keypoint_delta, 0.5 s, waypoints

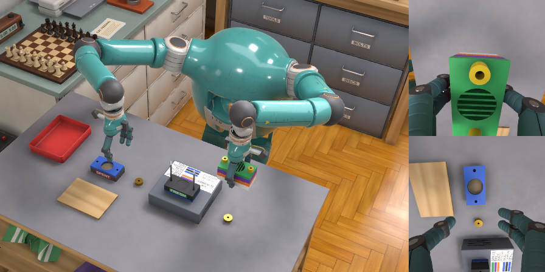R -235 1240 1255, 0 100 0, 44 0 90, 70, tips 0 -44 145, 12 43 146, -12 43 147. L 132 1167 1085, 1 100 0, -45 0 -90, 48, tips 0 33 145, 12 -33 146, -12 -33 146. Base. Camera 1366, 2 68 73, 100 -3 0

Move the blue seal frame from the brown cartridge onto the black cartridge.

R458539520503499505499499497t500500500i500500500m500501500 L500500500507499514493499487t500477494i500518496m500521495
